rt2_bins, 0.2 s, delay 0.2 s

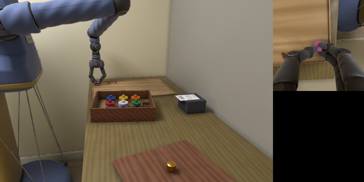R 535 172 36, 0 0 -100, -97 24 0, 4, tips 0 -14 175, 15 12 177, -15 13 177. Base. Camera 386 -1275 475, 29 90 -34, 95 -30 1

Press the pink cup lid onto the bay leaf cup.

0 127 127 140 128 128 128 255 128 128 128 128 128 128 128 128 128 128 128 128
